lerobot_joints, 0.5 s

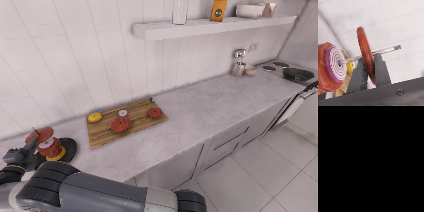R joints -57 74 40 85 -79 24, 615 457 182, 94 -35 1, 0 2 100, 14. Torso joints 579. Base. Camera 17 117 701, 69 -36 -63, -46 -89 0
{"j1.pos": -57.1, "j2.pos": 74.0, "j3.pos": 40.5, "j4.pos": 84.6, "j5.pos": -79.0, "j6.pos": 24.3, "grip.pos": 13, "t1.pos": 578.8, "forward.pos": 0.0, "left.pos": 0.0, "turn_left.pos": 0.0}

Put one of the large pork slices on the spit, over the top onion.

{"j1.pos": -57.0, "j2.pos": 75.7, "j3.pos": 40.0, "j4.pos": 89.7, "j5.pos": -76.4, "j6.pos": 24.5, "grip.pos": 18, "t1.pos": 578.8, "forward.pos": -0.1, "left.pos": 0.2, "turn_left.pos": 0.0}
